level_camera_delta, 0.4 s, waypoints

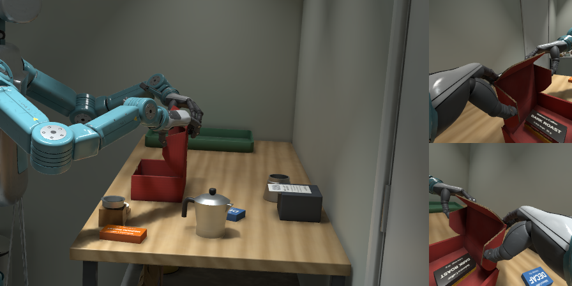R -83 362 1868, 5 75 66, 85 -37 36, 68, tips 18 6 124, 21 89 126, 4 89 125. L -81 361 2060, 3 75 -67, -84 38 38, 68, tips 18 -6 125, 21 -90 125, 4 -89 125. Base. Camera 548, 1 19 98, 100 -6 0

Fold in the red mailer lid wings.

R486503514499491487499t500501500i500500500m500500500 L486503486501509488498t501498500i500501500m500500500 B500500500
